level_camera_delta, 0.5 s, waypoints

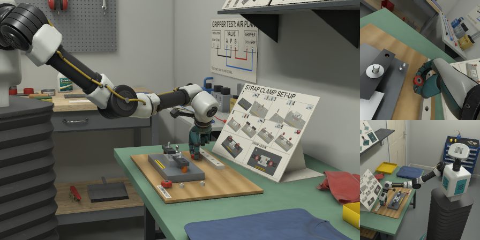R 58 449 1648, 0 100 0, -13 0 99, 24, tips 15 28 124, 23 68 125, 7 67 125, -10 40 61, -21 40 55. Base. Camera 481, 0 19 98, 100 0 0

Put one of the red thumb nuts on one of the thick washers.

R496466485500501500485t501512497i500495499m500495499r500502495l499501496 B501500500
